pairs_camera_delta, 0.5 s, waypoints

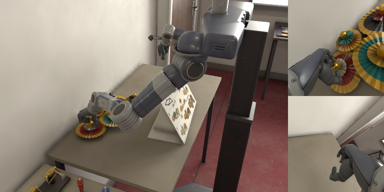R 111 -244 1875, 0 87 49, -16 -49 86, 22, tips 17 21 106, 17 73 107, 7 43 74, -10 40 66, -21 39 60. L -278 150 1502, 1 86 50, 77 31 -55, 19, tips 17 -23 106, 17 -71 107, 7 -44 72, -10 -40 64, -21 -39 58. Base. Camera 1735, 0 -86 -50

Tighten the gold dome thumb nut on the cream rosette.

R: position x=+0 y=+0 z=+0 thumb thumb_x=+0 thumb_y=+0 thumb_z=+0 index index_x=+0 index_y=+0 index_z=+0 middle middle_x=+0 middle_y=+1 middle_z=-1 ring ring_x=+0 ring_y=+0 ring_z=+0 little little_x=+0 little_y=+0 little_z=+0 | L: position x=+0 y=+0 z=-2 rotation rx=-0.5 ry=-46.9 rz=-27.1 grip=+1 thumb thumb_x=+0 thumb_y=+0 thumb_z=+0 index index_x=+0 index_y=+0 index_z=+0 middle middle_x=-1 middle_y=+0 middle_z=+2 ring ring_x=+0 ring_y=+0 ring_z=+2 little little_x=+0 little_y=+0 little_z=+2 | base forward=+0 left=+0 turn_left=+0.0
